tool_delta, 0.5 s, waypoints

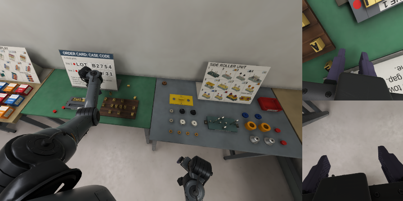R 201 745 6, 0 100 0, 74 0 -67, 94. L -430 745 540, 0 100 0, -74 0 67, 29. Base. Head 42 59. Camera 1666, 0 85 52, 100 0 0

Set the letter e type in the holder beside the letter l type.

R500500500500500500500 L441461511500500582500 B500500500 E499500
